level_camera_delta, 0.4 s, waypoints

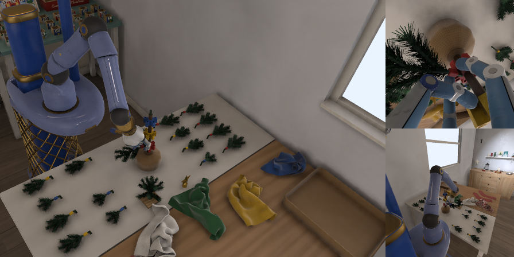R -89 1081 998, 29 92 26, 67 -39 63, 29, tips 0 28 102, 17 9 147, -17 9 147. Base. Camera 1211, 9 68 72, 99 -13 0

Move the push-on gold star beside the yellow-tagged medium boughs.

R480460480501499500499t500500500i500500500m500499500
